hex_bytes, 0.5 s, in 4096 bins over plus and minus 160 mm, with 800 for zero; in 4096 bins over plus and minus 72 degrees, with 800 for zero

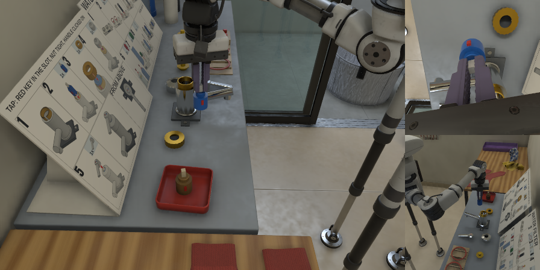R -1 424 661, 0 100 0, -97 0 -24, 8. Camera 575, 1 66 75, 100 -1 0

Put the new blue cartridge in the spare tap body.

41283B6A37F87FF1DAFFF
